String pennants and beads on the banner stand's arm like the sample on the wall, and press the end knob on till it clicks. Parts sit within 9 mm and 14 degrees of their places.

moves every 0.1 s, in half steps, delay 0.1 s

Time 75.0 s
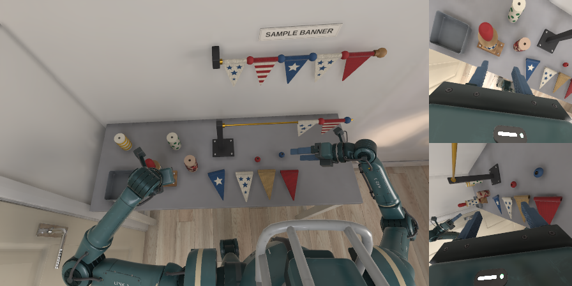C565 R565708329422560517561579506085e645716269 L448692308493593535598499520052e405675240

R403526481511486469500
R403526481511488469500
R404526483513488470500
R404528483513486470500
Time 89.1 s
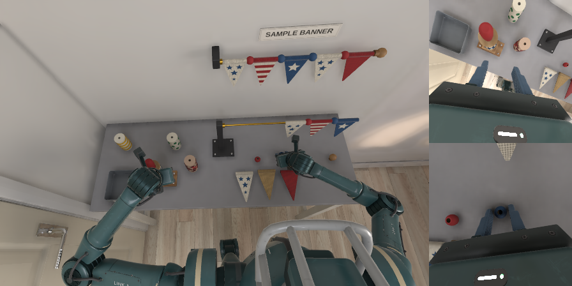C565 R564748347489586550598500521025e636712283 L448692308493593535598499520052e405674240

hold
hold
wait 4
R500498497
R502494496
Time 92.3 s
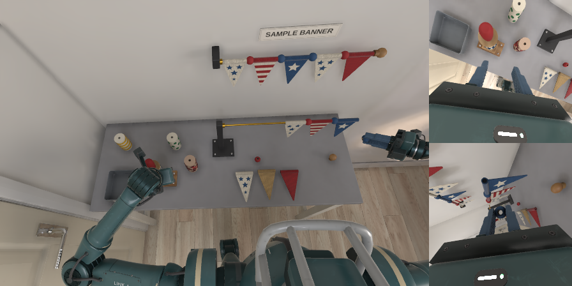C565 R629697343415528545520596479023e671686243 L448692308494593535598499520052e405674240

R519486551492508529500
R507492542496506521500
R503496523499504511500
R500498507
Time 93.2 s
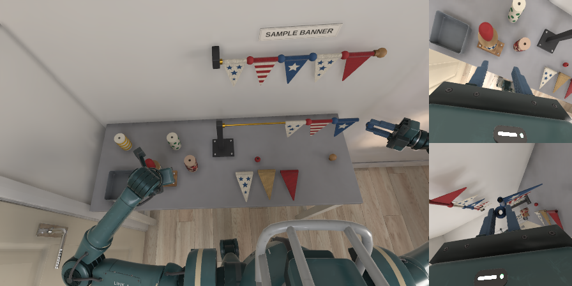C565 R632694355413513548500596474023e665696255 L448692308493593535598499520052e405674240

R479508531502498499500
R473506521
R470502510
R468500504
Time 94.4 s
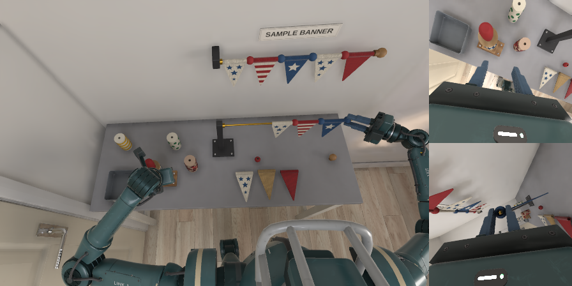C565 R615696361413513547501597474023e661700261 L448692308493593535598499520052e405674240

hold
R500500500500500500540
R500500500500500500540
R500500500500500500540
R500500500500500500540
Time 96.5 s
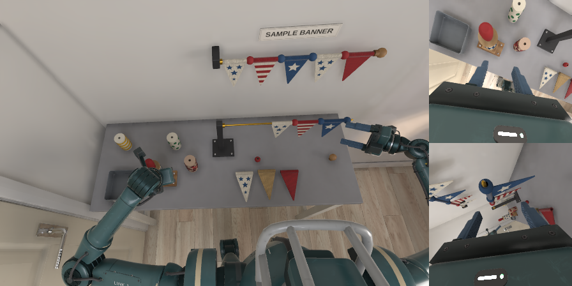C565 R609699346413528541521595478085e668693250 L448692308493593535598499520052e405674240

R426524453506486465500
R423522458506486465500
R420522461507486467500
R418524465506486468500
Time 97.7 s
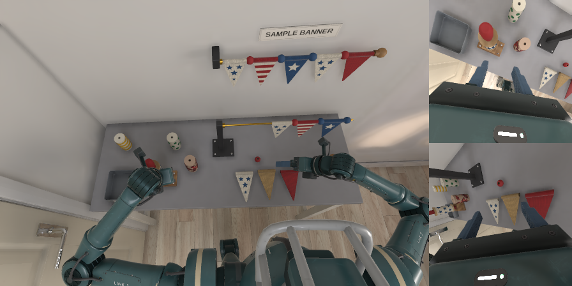C565 R554717322450582527586550510085e645699284 L448692308493593535598499520052e405674240

R419538486504488466500
R418542492504486466500
R421546495507486467500e393490557
R428552502507486467500
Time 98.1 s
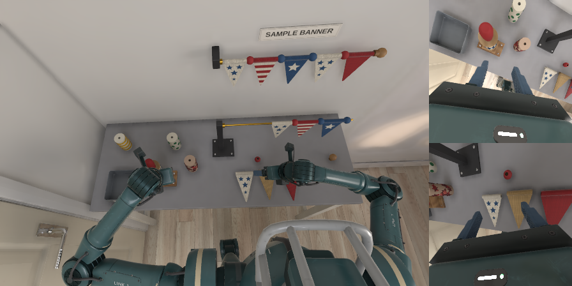C565 R538725319467590527594529519085e628699295 L448692308493593535598499520052e405674240

R439556509506486468500
R454552512505488474500
R470542513504492479500
R486524508
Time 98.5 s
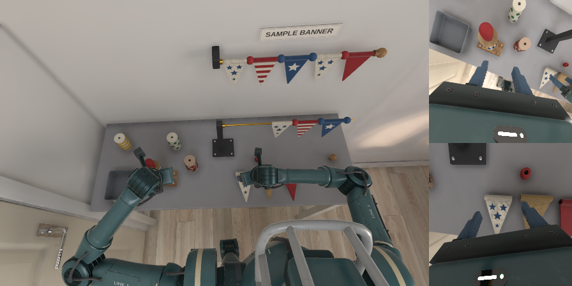C565 R525736320486594530595505530085e607698302 L448692308493593535598499520052e405674240

hold
R500500500500500500500
hold
hold
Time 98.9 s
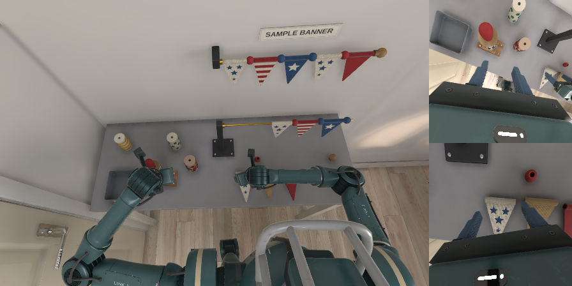C565 R523739321490595531595500531085e603698303 L448692308493593535598499520052e405674240

R499516506
R499532511
R497540512
R497536512
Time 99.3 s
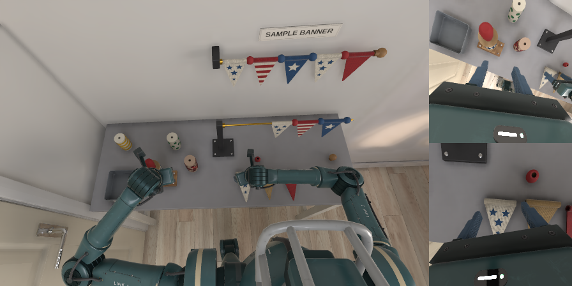C565 R523743323490595530595500531085e603699302 L448692308493593535598499520052e405674240

R497528510
R498516507
R498508501
hold
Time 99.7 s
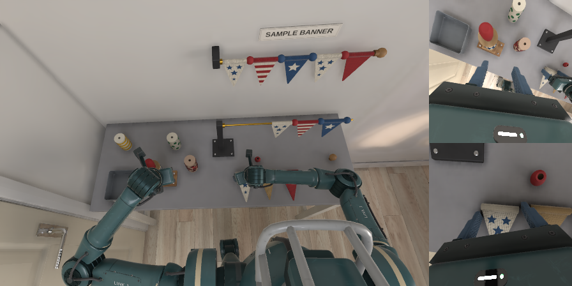C565 R522749325490595530595500531085e602701301 L448692308493593535598499520052e405674240

hold
R500500500500500500497
hold
R500500500500500500497
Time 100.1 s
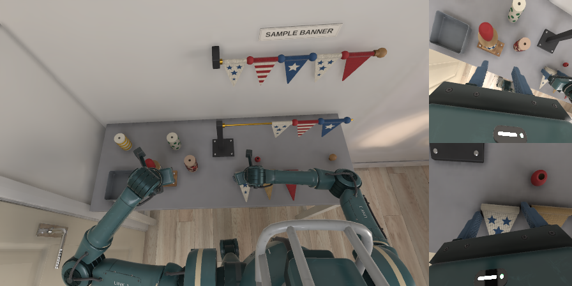C565 R522749325490595531595500531083e603702301 L448692308493593535598499520052e405674240

hold
R500500500500500500497
hold
R500500500500500500497
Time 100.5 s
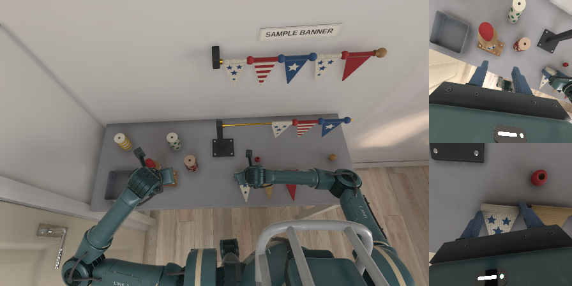C565 R522749325490595531595500531076e603702301 L448692308493593535598499520052e405674240

hold
hold
R500500500500500500497
hold
hold
R500500500500500500497
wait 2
R500500500500500500497
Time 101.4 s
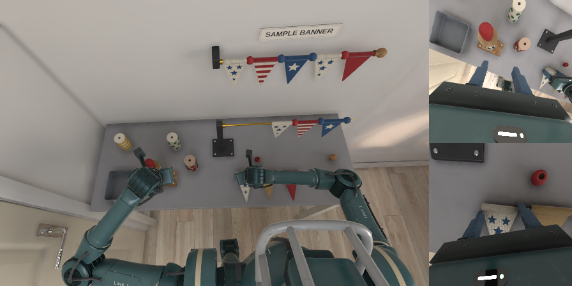C565 R522749325490595531595500531070e603702301 L448692308493593535598499520052e405674240

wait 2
R500500500500500500497
hold
R501496502
R503490500500500500497
R510476500
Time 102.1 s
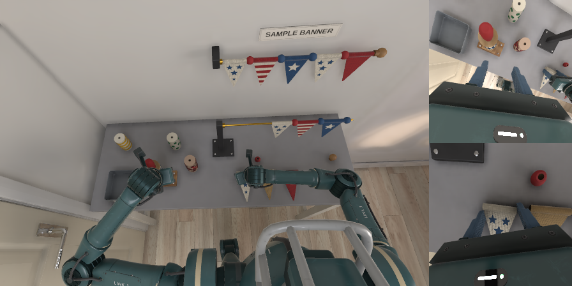C565 R522748325490595531595500531068e603701301 L448692308493593535598499520052e405674240

R520458500
R534446502502500499497
R550438502504498499500
R568436503507498500500
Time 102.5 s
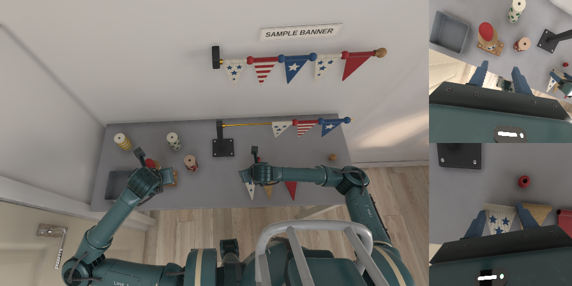C565 R528739325490594532595499531065e607698302 L448692308494593535598499520052e405674240

R581440504509498498497
R589446505512498499500
R592450508512498499500
R594454508512496499497
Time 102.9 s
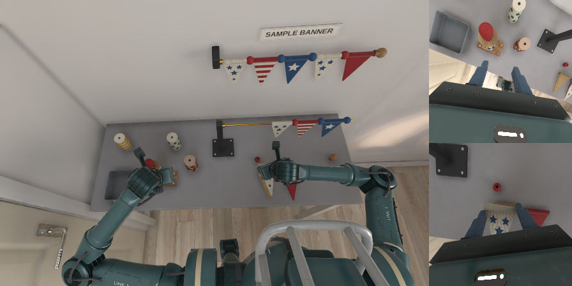C565 R546726326490592539594497533063e623691300 L448692308494593535598499520052e405674240

R597458509512496499500
R599462510514498499500
R598464513514498499500
R599466515512496499497
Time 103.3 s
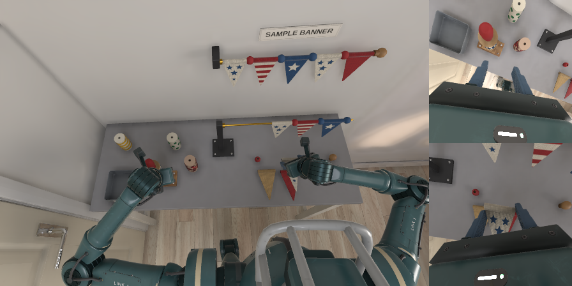C565 R567717329489587548594493535062e643686290 L448692308494593535598499520052e405674240

R601468516512496499500
R601468516514498499500
R600470519514498499500
R600472522512498499497
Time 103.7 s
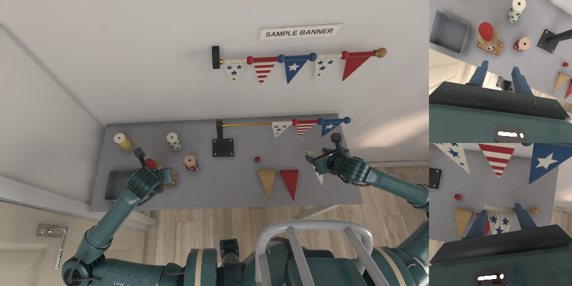C565 R589710333488582556593489536060e661681272 L448692308494593535598499520052e405674240

R601472526512498499500
R602474531514498499500
R598474533514496499500
R596476540514496499497
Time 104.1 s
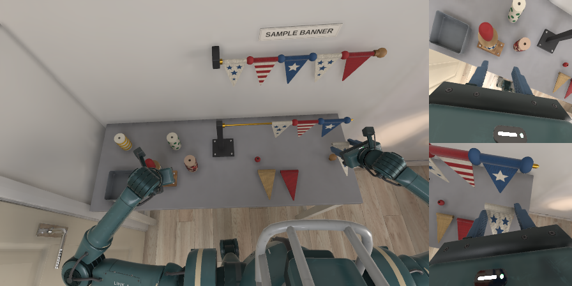C565 R611704339487576563592485537058e670676253 L448692308494593535598499520052e405674240

R590478549514498499500
R577482557512498499500
R557484565512498499500
R535488562512498499497
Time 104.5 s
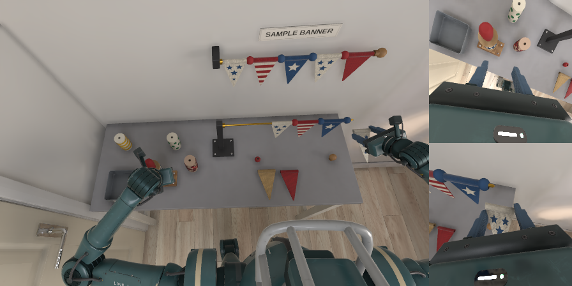C565 R629699351485570570591482538057e672673246 L448692308493593535598499520052e405674240

R519494551509498498500
R507498532
R501498514
hold
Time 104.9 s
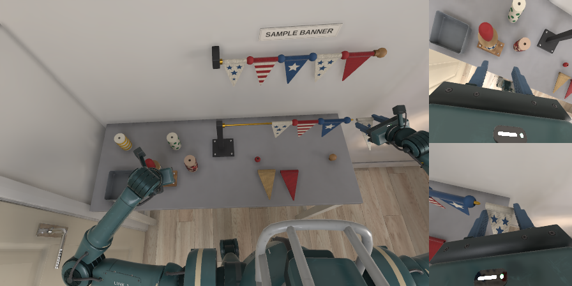C565 R633698360484566573590479538055e671676252 L448692308493593535598499520052e405674240

R499500498500500500497
hold
R494502499
R487500500e499494506
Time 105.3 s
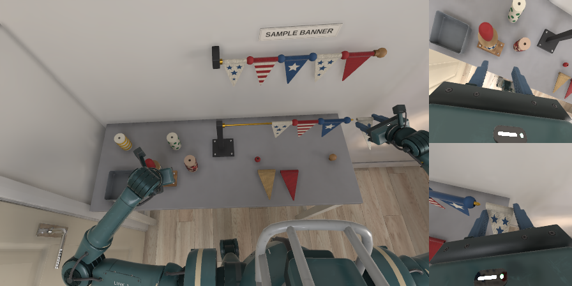C565 R633698360484566573590479538054e671676252 L448692308493593535598499520052e405674240

R480500500
R476500501502498499500
R470502500502498499497
R464500500500500500500
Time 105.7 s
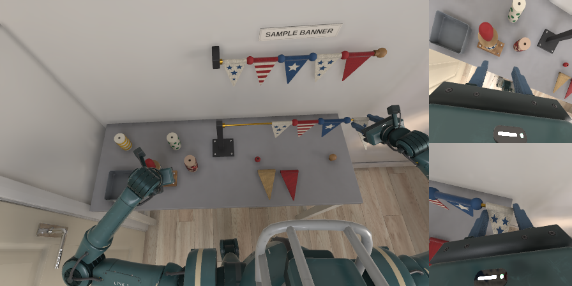C565 R628698360484566573590479539053e670675253 L448692308493593535598499520052e405675240

R460500500
R457500500
R463500498
R472498499
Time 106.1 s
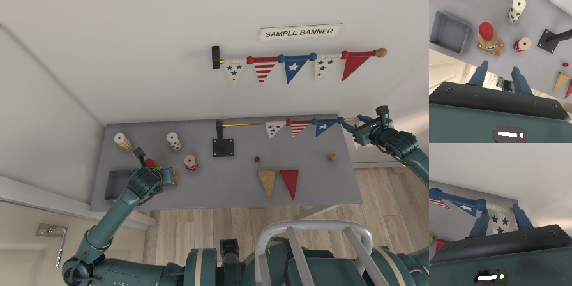C565 R619698360484566573590479538052e669676257 L448692308493593535598499520052e405675240

R483498501
R493500500500498500497
hold
hold
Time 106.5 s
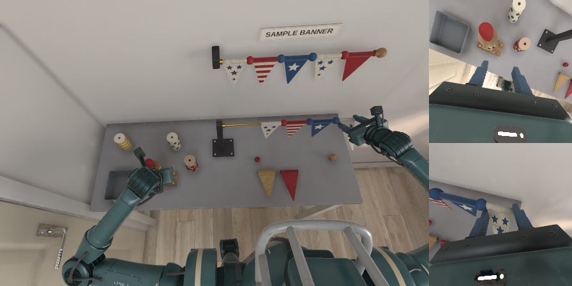C565 R616698360484566573590479539051e668677260 L448692308493593535598499520052e405675240

hold
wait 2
R500500500500502500535
hold
hold
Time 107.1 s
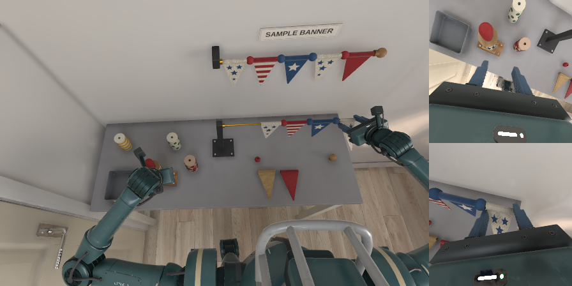C565 R616698360485566573590479538057e668677260 L448692308493593535598499520052e405675240

hold
hold
hold
hold
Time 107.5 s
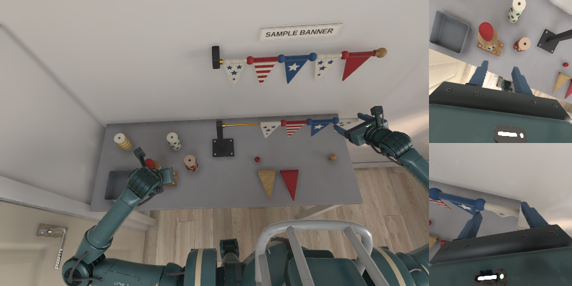C565 R616698360485566573590479538085e668677260 L448692308493593535598499520052e405675240

hold
hold
hold
R499498496
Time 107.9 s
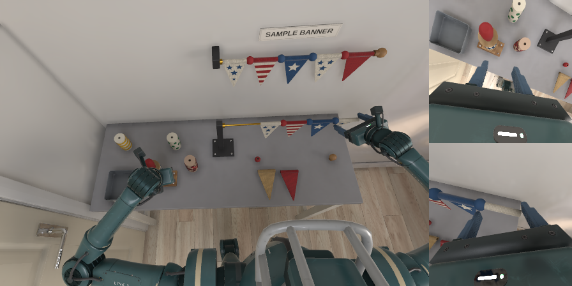C565 R616698360485566573590479538085e668677260 L448692308493593535598499520052e405675240

R498496491
R494492479500498500500
R488486464
R474486449
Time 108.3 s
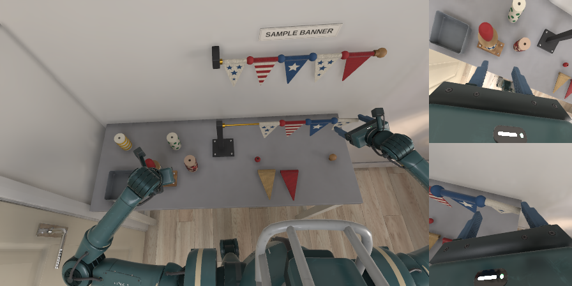C565 R615696355484566573590479539085e669676257 L448692308493593535598499520052e405675240

R454492440498500501500
R435504439496500501500
R422516444493502500500
R411528452488502501500e479510554
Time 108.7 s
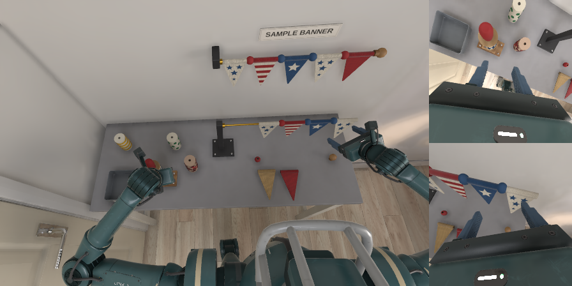C565 R602697342485568572590480539085e669676258 L448692308493593535598499520052e405675240

R407536461484502502500
R407540468484502502500
R407544473484500502500
R407548478484500502500
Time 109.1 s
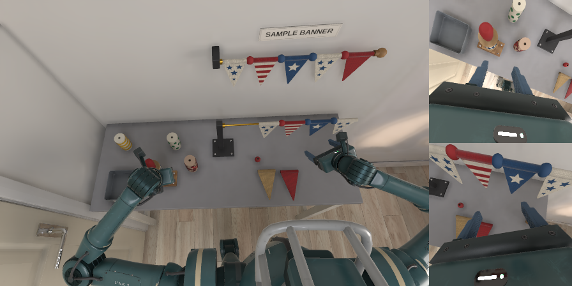C565 R582705334485576564591485539085e660681274 L448692308493593535598499520052e405675240

R408552482484502502500
R409554489484502502500e428528570
R410556494484502502500e425526563
R413560498484502502500 L500500500
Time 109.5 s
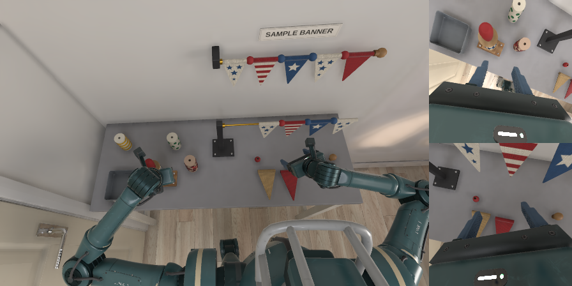C565 R564715331485582556591490539085e648686287 L448692308493593535598499520052e405675240

R415564504484502502500
R423566514485502504500
R431566522485502504500
R445562527487500503500
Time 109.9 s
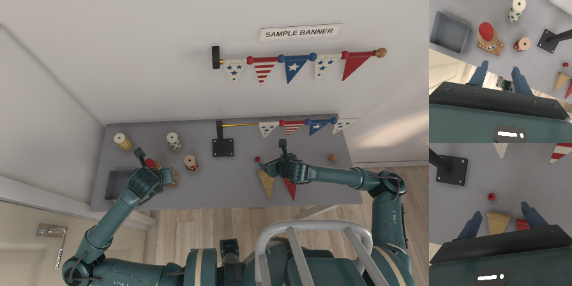C565 R546729333484588546592497538085e631693296 L448692308493593535598499520052e405675240

R460554530490500503500
R478536524494500502500
R493514510
R500502503500500500500
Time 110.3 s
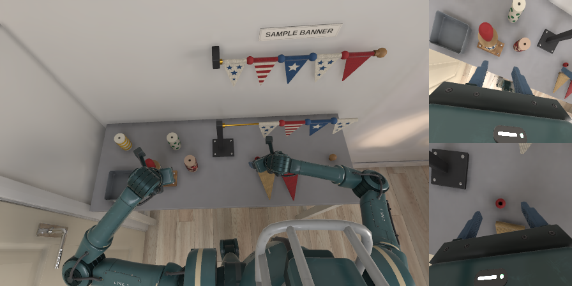C565 R539739338484590539592500538085e621698299 L448692308493593535598499520052e405675240

hold
hold
R498508504500500500460
R496518508500500500460
R495532514500500500460
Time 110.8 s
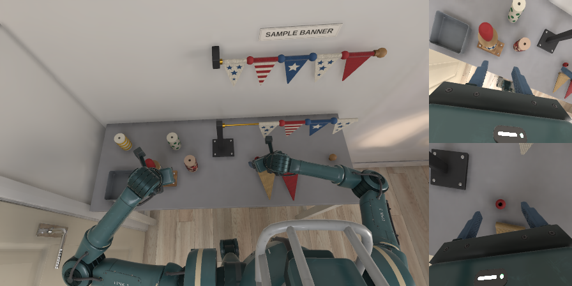C565 R539740338484590539593500538085e620698299 L448692308493593535598499520052e405675240

R495538519500500500463
R494534515
R494524509
hold
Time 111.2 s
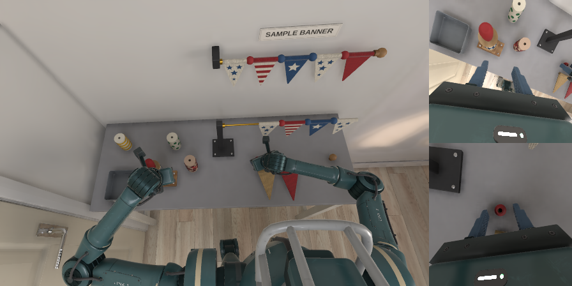C565 R537748342484591539593500538044e618702298 L448692308493593535598499520052e405675240

R501502502
hold
hold
R500500500500500500461
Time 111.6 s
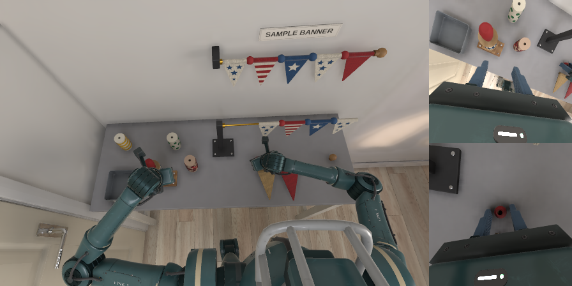C565 R537749342484591539593500538039e618702298 L448692308493593535598499520052e405675240

hold
hold
hold
hold
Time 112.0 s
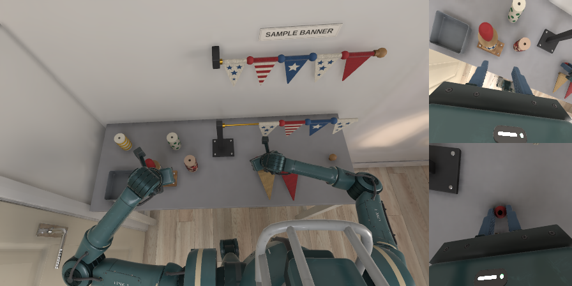C565 R537749342484591539593500538025e618702298 L448692308493593535598499520052e405675240

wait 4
R500498500
R502494499
R507482492500500503500
R515468486498502504500
R528452481497504510500
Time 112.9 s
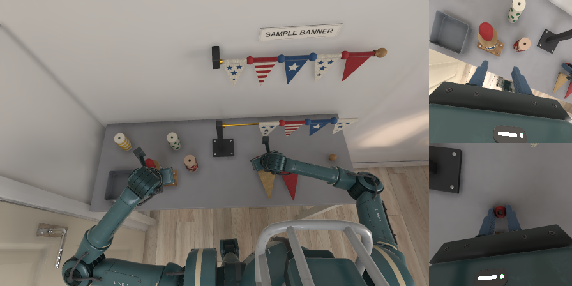C565 R538747342483590539593501538025e619701298 L448692308493593535598499520052e405675240

R540444480493506518500
R554442479491508527500
R565442480487510533500
R573446484488512534500
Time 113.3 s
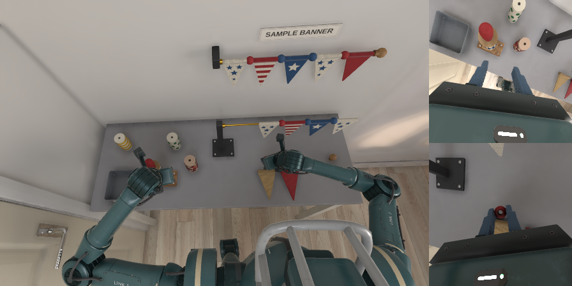C565 R546735337473589536593515533025e632699293 L448692308494593535598499520052e405675240

R577450489488512534500
R580454492487512535500
R581458494487512535500
R582460495490510536500
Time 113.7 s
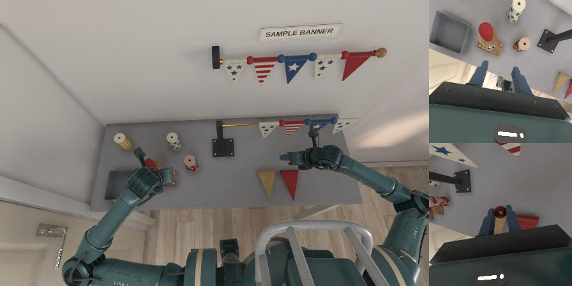C565 R565723335451582531587545520025e655694275 L448692308494593535598499520052e405675240

R582460498490510536500
R584462501488512534500
R584464501488512534500
R584464504487512535500
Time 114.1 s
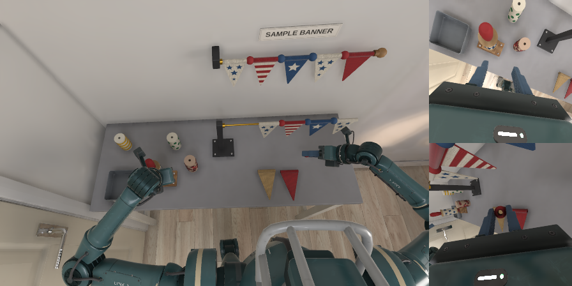C565 R581715334435570529575565510025e665690262 L448692308494593535598499520052e405675240

R585464506487512535500
R584466508490510536500
R583468510490510536500
R583468512487512535500
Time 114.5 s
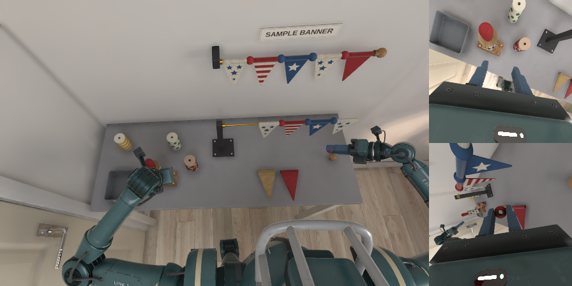C565 R600707336421554530556583498025e670684250 L448692308494593535598499520052e405675240

R583468517487512535500
R582468525490512536500
R578472533490512536500
R567474545487510535500e486522538
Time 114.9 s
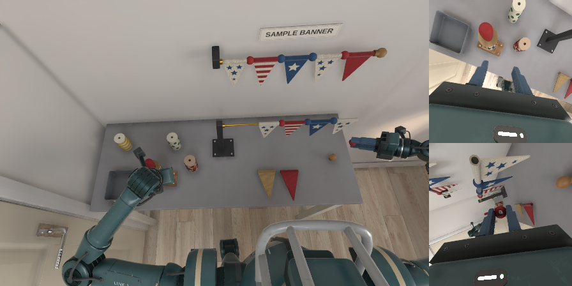C565 R619700340412534533530594485025e671684247 L448692308494593535598499520052e405675240

R556476553488510534500e481528550
R537484555491510527500
R521492547493508520500
R508496527496504511500
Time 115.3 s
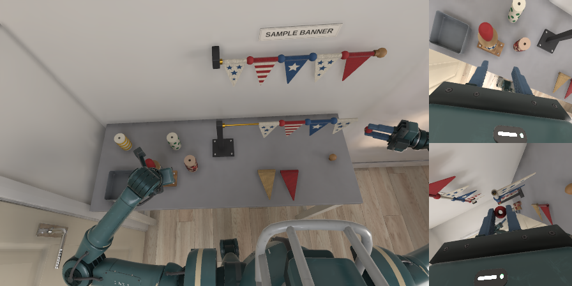C565 R631695351408515538505597476025e667690256 L448692308493593535598499520052e405675240

R502498509498502504500
hold
hold
R495504516502500499500
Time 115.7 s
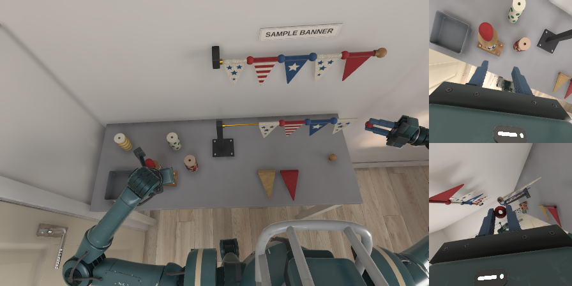C565 R632694354408510539500596473025e665691260 L448692308493593535598499520052e405675240

R486508531503500498500
R476510534
R471508525502500499500
R465504514
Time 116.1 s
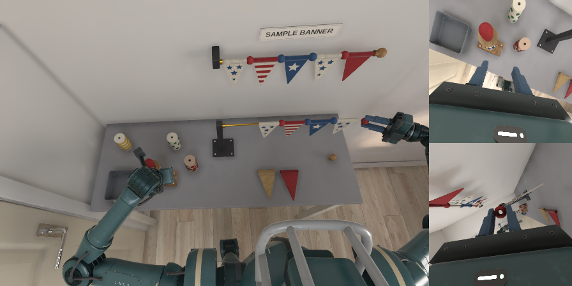C565 R628696360409511539501597475025e662693266 L448692308493593535598499520052e405675240

R461502505
R460500500
R462500499
R464500500
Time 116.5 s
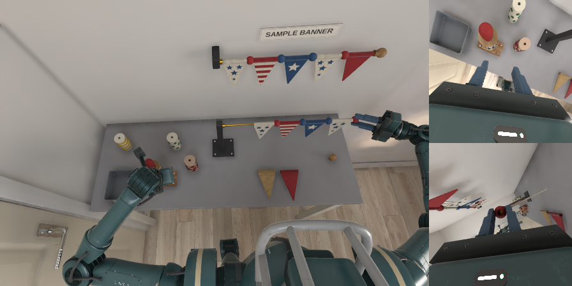C565 R621696361409511539501597475025e662694265 L448692308493593535598499520052e405675240

R469500499
R482500499
hold
hold
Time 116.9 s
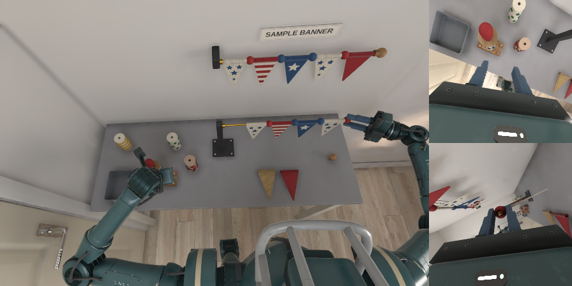C565 R614696361409511539501597475025e662695264 L448692308493593535598499520052e405675240

R500500500500500500540
R500500500500500500540
R500500500500500500540
R500500500500500500540
